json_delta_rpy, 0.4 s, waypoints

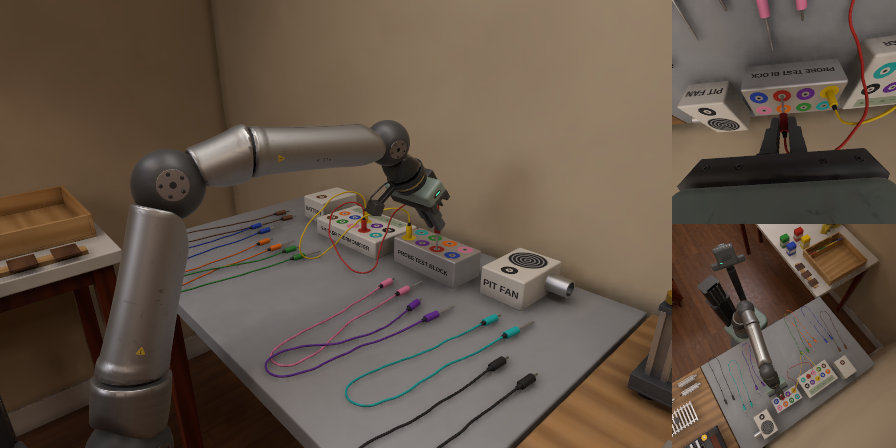R 634 -190 122, 56 -18 -81, 31 95 0, 12. Base. Camera -184 -533 469, 76 54 -37, 57 -82 -3

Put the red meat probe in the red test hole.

{"arm": {"position": {"x": -0.1, "y": 0.2, "z": -32.0}, "rotation": {"roll": 0.1, "pitch": 0.1, "yaw": 0.0}, "grip": 0.00}, "base": {"forward": 0.0, "left": 0.1, "turn_left": 0.0}}
